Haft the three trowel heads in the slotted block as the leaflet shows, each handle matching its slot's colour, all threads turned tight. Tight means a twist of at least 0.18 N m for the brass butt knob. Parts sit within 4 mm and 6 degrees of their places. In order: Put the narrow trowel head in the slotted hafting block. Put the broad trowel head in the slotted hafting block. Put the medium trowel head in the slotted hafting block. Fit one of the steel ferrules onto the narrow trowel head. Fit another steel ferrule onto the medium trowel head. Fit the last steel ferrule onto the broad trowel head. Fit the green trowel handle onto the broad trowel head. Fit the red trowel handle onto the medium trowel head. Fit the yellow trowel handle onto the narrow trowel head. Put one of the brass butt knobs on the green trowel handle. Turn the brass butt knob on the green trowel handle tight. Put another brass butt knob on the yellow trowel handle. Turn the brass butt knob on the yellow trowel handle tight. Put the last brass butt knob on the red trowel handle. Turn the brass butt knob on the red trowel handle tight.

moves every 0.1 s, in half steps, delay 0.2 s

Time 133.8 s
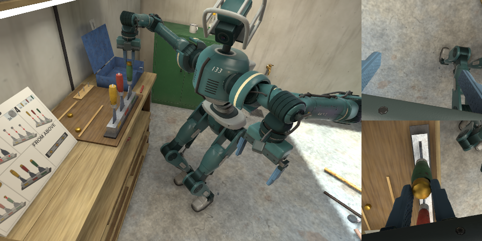C538 R447616504500600500600500501026e469578574 L568615345500600500445500584110e636572375

R500502500500448500500
R498500499500418500500e500500500
R500498500501398498500
R500498500501388498500
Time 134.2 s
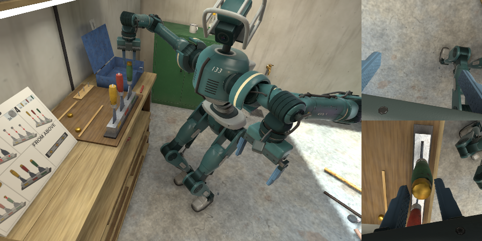C538 R447616504500600500597500525036e469579574 L568615345500600500445500584110e636572375

R500500500500386500500
R500500500500386500500e500502500
R500500500500384500500
R500500500500384500500
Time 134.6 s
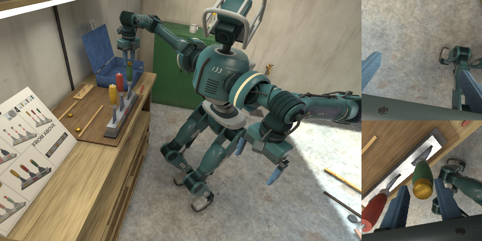C538 R447616504500600500540500592036e469579574 L568615345500600500445500584110e636572375

R500500500500386500500
R500500500500384500500
R500500500500384500500e500500500
R499502502502384501500
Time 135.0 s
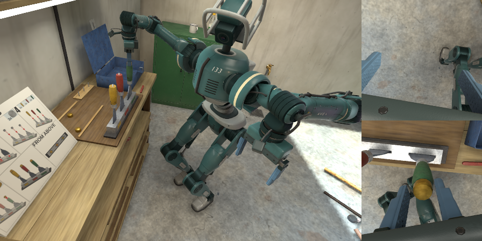C538 R447616504500600499459501591036e468581574 L568615345500600500445500584110e636573375

R500500500502384501500
R500500500501386498500
R500500500501386498500
R500500500501386498500e498502499
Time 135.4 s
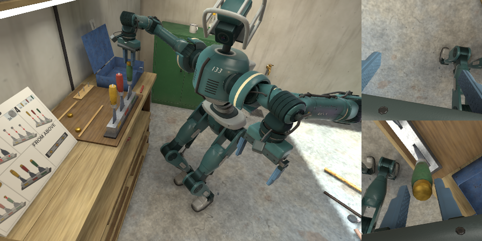C538 R447616504500600500405500531036e468582574 L568615345500600500445500583110e636572375

R500500500500384500500
R500500500500386500500
R499502502501386498500
R500500500501384498500e500500500
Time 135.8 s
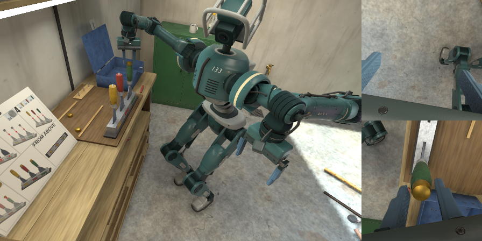C538 R447616504500600500408500461036e467582574 L568615345500600500445500584110e636572375

R500500500500386500500
R500498500500384500500
R500500500503386499500
R500500500501384498500e499498497
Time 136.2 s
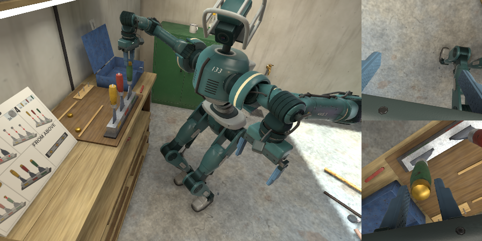C538 R447616504500600500467500406036e467583574 L568615345500600500445500584110e636573375

R500500500500386500500
R500500500500384500500
R500502500500388500500
R498500499500408500500
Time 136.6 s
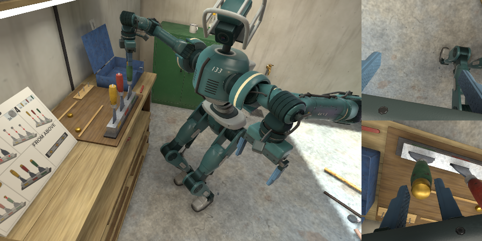C538 R447616504500600500547500412036e467584573 L568615345500600500445500584110e636572375

R500500500502434501500
R500500500502464501500
R500500500500486500500
hold
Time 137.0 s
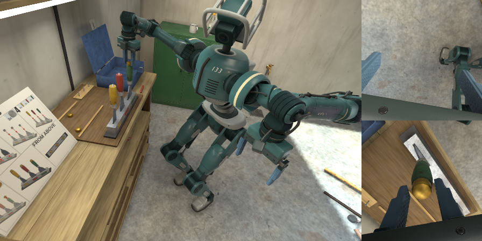C538 R447616504499600500589501455036e466585573 L568615345500600500445500584110e636572375

hold
R500500500500524500464
R500500500500550500500e503490499
R500500500500580500500
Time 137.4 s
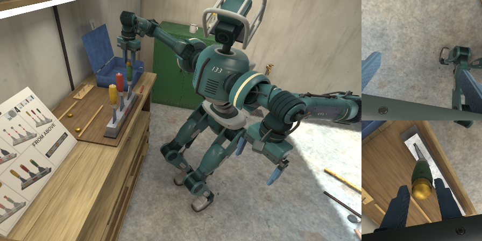C538 R446616504500600500589500455036e466585573 L568615345500600500445500584110e636573375

R500500500500602500500
R500500500500612500500
R500500500500614500500
R500500500499616502500e504492502
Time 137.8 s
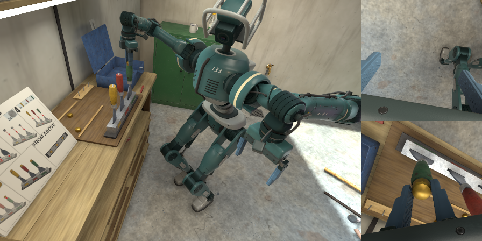C538 R446616504500600500538500407026e467584573 L568615345500600500445500584110e636573375

R500500500499616502500
R500500500499614502500
R500500500500616500500
R500500500500616500500e504490502
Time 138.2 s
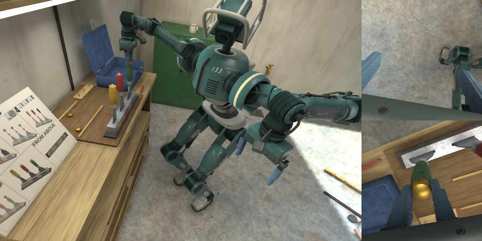C538 R446616504500600500457500410026e467583573 L568615345500600500445500584110e636573375

R501500498500614500500
R503500499499614502500
R500500500499616502500
R500500500497614501500
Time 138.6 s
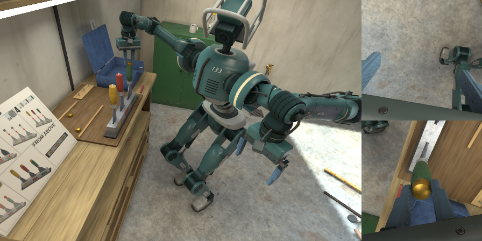C538 R447616504500600500404500471026e467582574 L568615345500600500445500583110e636573375

R500500500498616499500e504492502
R500500500500616500500
R500500500500616500500
R500500500500616500500
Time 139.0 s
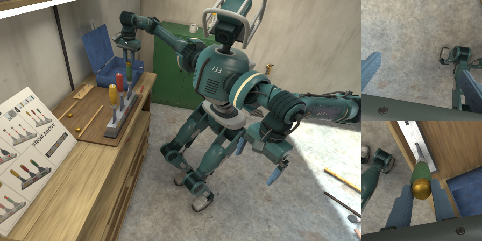C538 R446616504500600500409500542026e468582574 L568615345500600500445500584110e636572375

R500500500499614502500e504490500
R500500500500616500500
R500500500500616500500
R500500500500614500500
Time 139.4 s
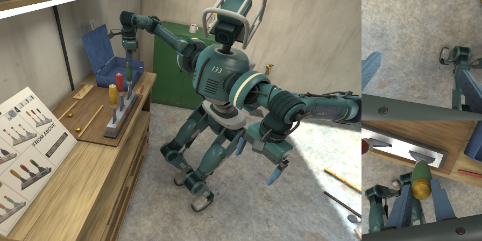C538 R446616504500600500470500595026e468581574 L568615345500600500445500584110e636572375

R500500500500614500500
R500500500500616500500e504488500
R500500500500614500500
R500500500500614500500
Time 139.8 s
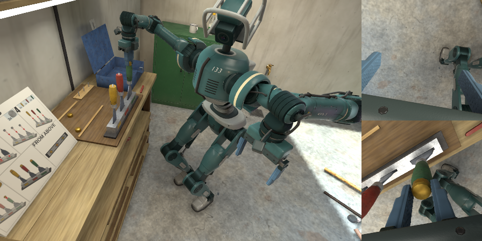C538 R446616504500600499559501581026e469579574 L568615345500600500445500584110e636573375

R500500500500612500500
R500500500500592500500
R501500498500566500500e503490499
R501500498500536500500
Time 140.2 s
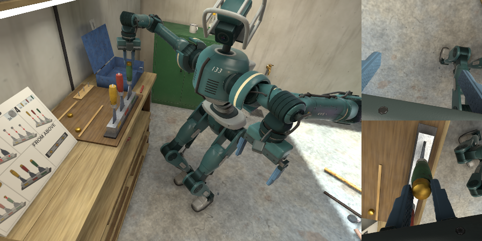C538 R446616504500600499598501518026e469579575 L568615345500600500445500584110e636573375

R502500501501514498500
hold
R500500500
R500500500500496500510
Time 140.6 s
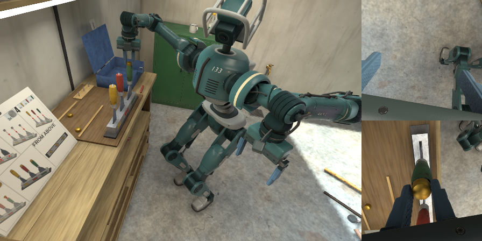C538 R446616504500600500600500501026e470578574 L568615345500600500445500583110e636572375

R500500500500476500500
R500500500500452500500
R500500500501424498500
R500500500501400498500
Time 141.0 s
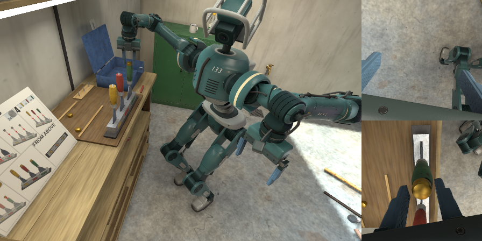C538 R446616504500600500599500513036e470578574 L568615345500600500445500584110e636572375

R500500500500388500500
R500500500500388500500e500502500
R500500500500386500500
R500500500500386500500
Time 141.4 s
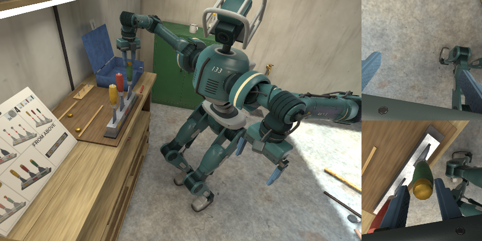C538 R446616504500600500559500581036e469580574 L568615345500600500445500584110e636573375

R500500500500386500500
R500500500500386500500e499500497
R500500500501386498500
R500498500500386500500
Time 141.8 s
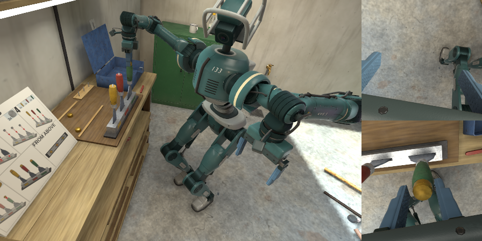C538 R446616504500600499491501600036e468581574 L568615345500600500445500584110e636573375

R500500500500386500500
R500500500500384500500
R500500500502386501500e499498497
R500500500502386501500
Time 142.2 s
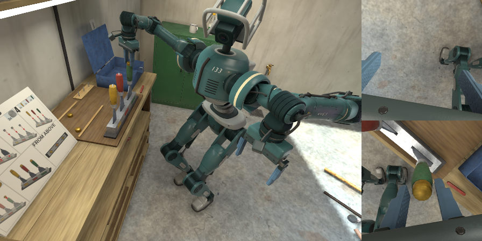C538 R447616504500600499421501561036e468582574 L568615345500600500445500584110e636573375

R500498500500386500500
R499500502501386498500
R499500502501386498500
R500500500501386498500e499498497
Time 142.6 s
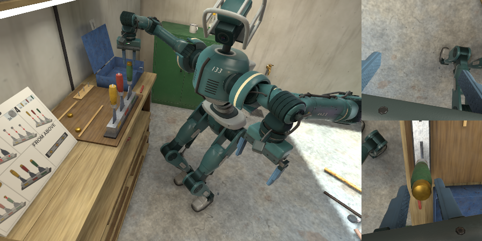C538 R446616504500600500403500474036e467583574 L568615345500600500445500584110e636573375

R500500500500388500500
R500500500500386500500
R500500500501386498500
R500500500503386499500
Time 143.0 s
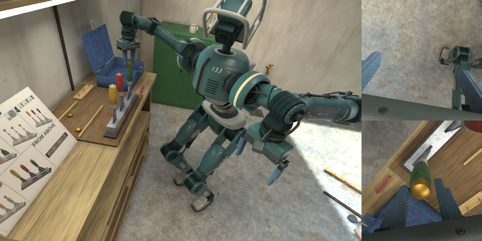C538 R446616504500600500444500417036e467583574 L568615345500600500445500584110e636573375

R500500500500386500500e500500500
R500500500500386500500
R500498500500386500500
R500500500503390499500
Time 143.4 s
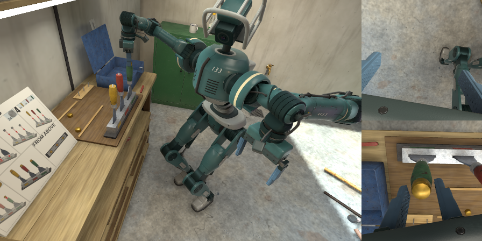C538 R446616504500600500533500406036e467584574 L568615345500600500445500584110e636572375

R500500500501410498500
R500500500500434500500
R500500500500464500500
R500500500
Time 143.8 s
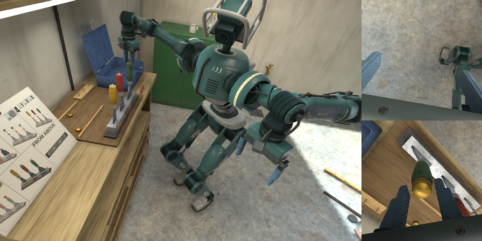C538 R446616504500600500584500446036e466585573 L568615345500600500445500584110e636572375

R500500500500498500500
hold
hold
R500500500500522500464e504492502
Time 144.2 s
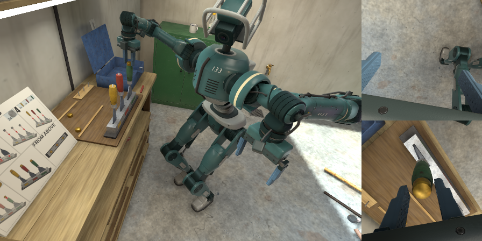C538 R447616504500600500587500451036e466585573 L568615345500600500445500584110e636572375

R500500500500546500500
R500500500500574500500
R498500499500596500500
R498500499500606500500
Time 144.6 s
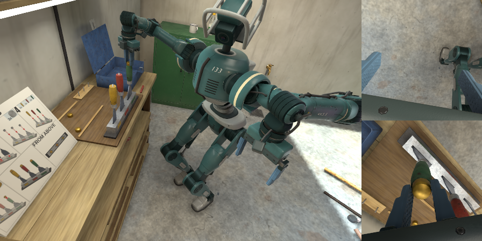C538 R446616504500600500568500427026e467585573 L568615345500600500445500584110e636573375

R500500500499610502500e504492502
R500500500499610502500
R500500500499610502500
R500500500500610500500
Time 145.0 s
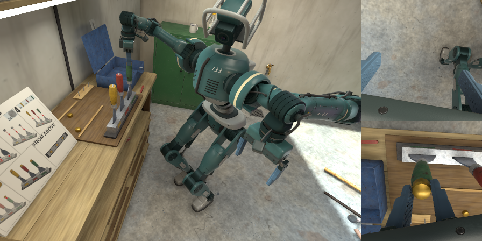C538 R446616504500600500507500400026e467584573 L568615345500600500445500584110e636573375

R500500500500608500500e503496503
R500500500500610500500
R500500500499610502500
R500500500499610502500e504494502
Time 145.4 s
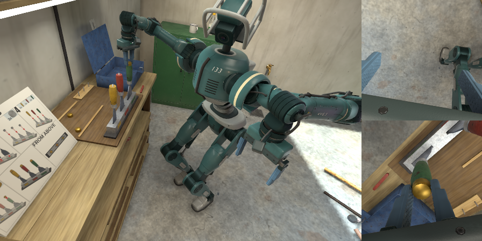C538 R446616504500600500434500425026e467583573 L568615345500600500445500584110e636573375

R500500500499610502500
R498500499500610500500
R498500499500608500500
R498500499499610502500e504492502
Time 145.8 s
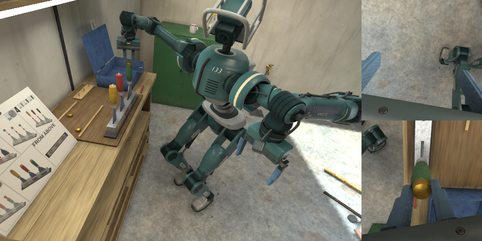C538 R446616504501600500400501503026e467582574 L568615345500600500445500584110e636573375

R500500500499610502500
R500500500499610502500
R500500500499610502500
R500500500500610500500e504492502
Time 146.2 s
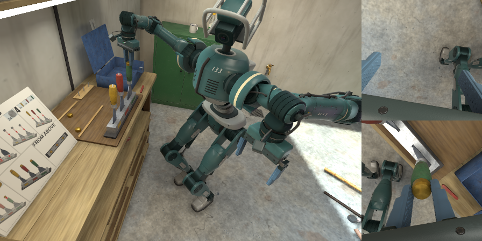C538 R446616504500600500425500566026e468581574 L568615345500600500445500583110e636573375

R500500500500612500500
R498500499500610500500
R500500500500606500500
R500500500500586500500e504492502
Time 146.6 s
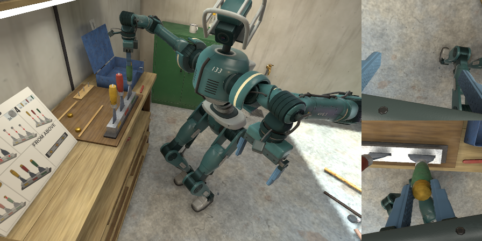C538 R446616504500600500504500600027e468580574 L568615345500600500445500584110e636573375

R500500500500560500500
R500500500500536500500
R500500500500520500500
R500500500500510500500
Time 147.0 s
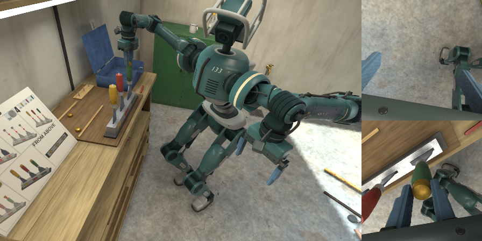C538 R446616504500600500547500588026e469579574 L568615345500600500445500584110e636573375

R500500500500506500500
hold
hold
R500500500500502500512
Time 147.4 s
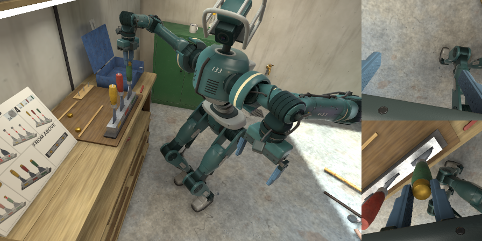C538 R446616504500600500552500585026e469579574 L568615345500600500445500584110e636573375

hold
hold
hold
hold
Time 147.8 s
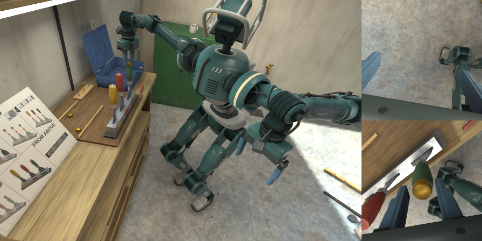C538 R446616504500600500553500585038e469579574 L568615345500600500445500584110e636573375

hold
R500484500
R500470500
R500470500
R500480500
hold
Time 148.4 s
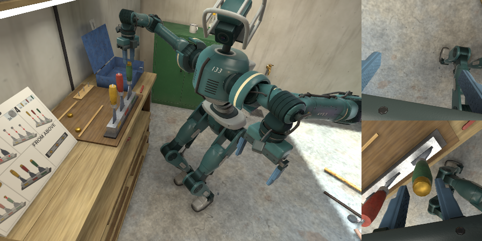C538 R446613504500600500553500585038e469578574 L568615345500600500445500584110e636573375

hold
R500500500
hold
R500498500
R500490500e502488501 L500490500e499486502
R500476500e502472501 L500476500e499472502
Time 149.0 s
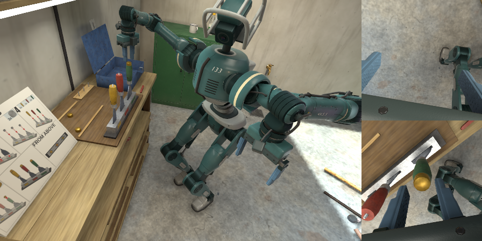C538 R446611504500600500553500585038e469577573 L568615345500600500445500584110e636573375

R500460500e500460500 L500458500e500460500
R500448500e499454497 L500448500e500454500
R498446499e499452497 L500448500e499452502
R500454500e501456498 L500454500e500456500
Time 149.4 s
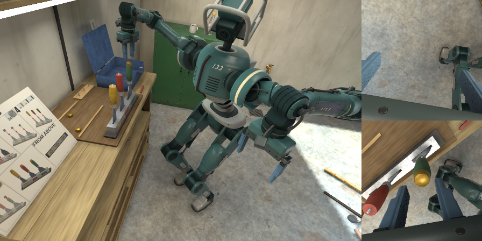C538 R446604504500600500553500585038e469570573 L568608345500600500445500584110e635565375

R500458500e500458500 L500458500e500458500
R500460500e500458500 L500458500e500458500
R500466500e499460502 L500466500e500460500
R500480500e501472503 L500480500e503472499
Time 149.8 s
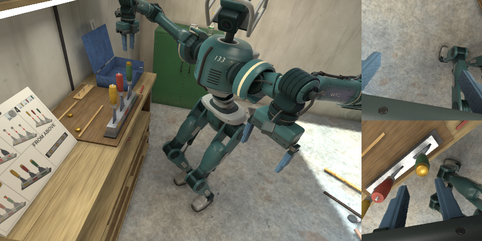C538 R446594504500600500553500585038e469561573 L568599345500600500445500583110e635556375

hold
hold
R500500500
hold
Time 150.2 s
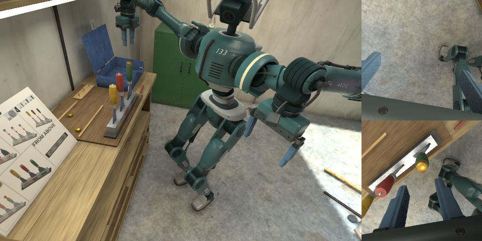C538 R446591504500600500553500585038e469557573 L568595345500600500445500584110e636552375

hold
B505502500
B515509500
B528517500
B540525500
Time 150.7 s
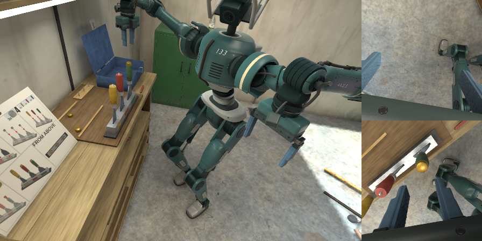C538 R446591504500600500553500585038e469557573 L568595345500600500445500584110e635552375

B549530500
B552531500
B550530499
B544527499
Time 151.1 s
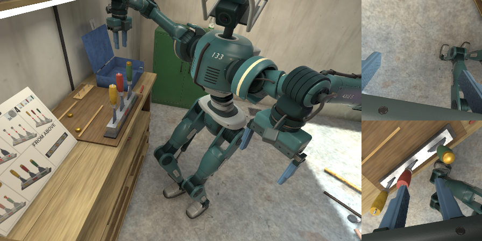C538 R438591488500600500553500585038e461557557 L560595329500600500445500584110e628552359

B534521500
B522513500
B509505500
hold
